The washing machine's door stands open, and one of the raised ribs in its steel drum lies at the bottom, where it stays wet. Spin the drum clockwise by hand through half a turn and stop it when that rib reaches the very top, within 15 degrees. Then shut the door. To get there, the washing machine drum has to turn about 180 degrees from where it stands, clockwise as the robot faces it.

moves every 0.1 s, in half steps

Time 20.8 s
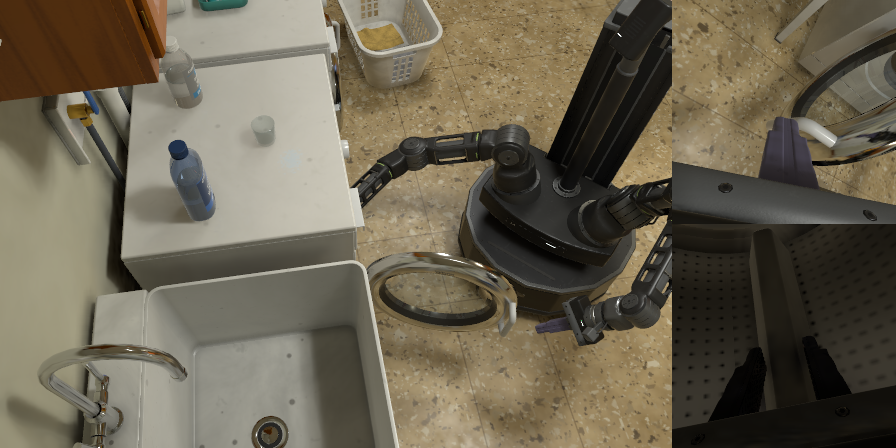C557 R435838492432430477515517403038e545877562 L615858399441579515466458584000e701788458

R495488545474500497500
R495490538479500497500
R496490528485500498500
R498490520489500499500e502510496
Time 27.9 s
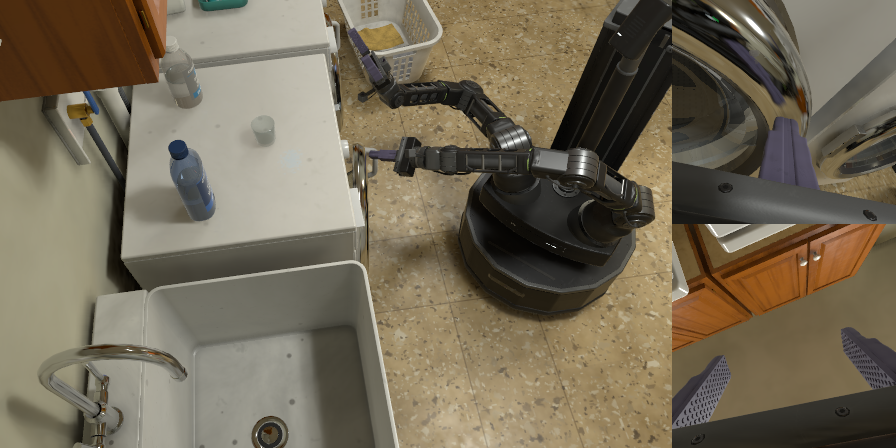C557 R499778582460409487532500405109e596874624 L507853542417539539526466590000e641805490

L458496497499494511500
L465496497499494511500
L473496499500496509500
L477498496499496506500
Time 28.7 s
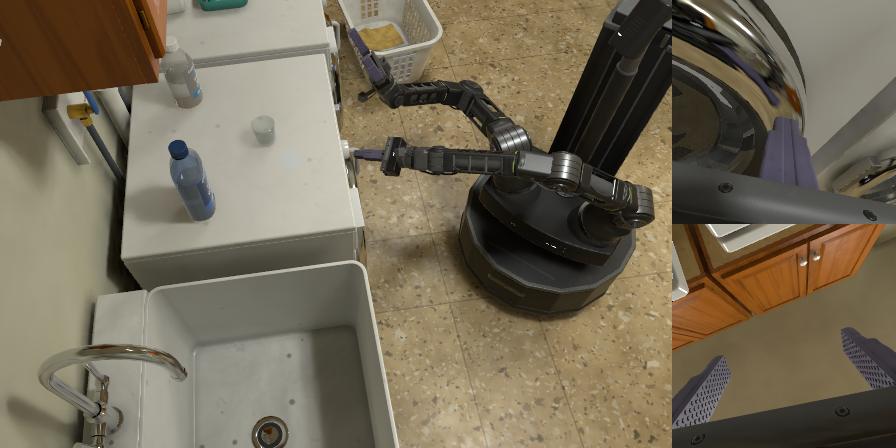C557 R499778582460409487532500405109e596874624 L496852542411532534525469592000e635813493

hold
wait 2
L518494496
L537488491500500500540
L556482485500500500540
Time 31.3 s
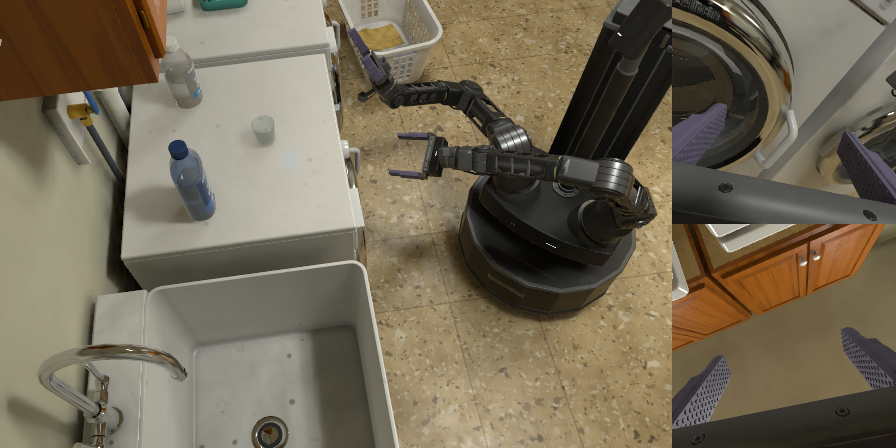C557 R499778582460409487532500405109e596874624 L526845536411532534524470592110e656796474

hold
hold
hold
hold
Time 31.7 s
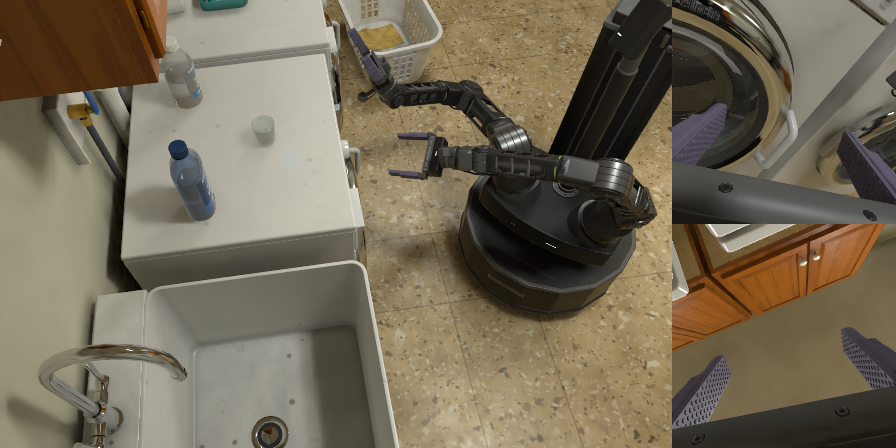C557 R499778582460409487532500405109e596874624 L526845536411532534524470592110e656796474

done
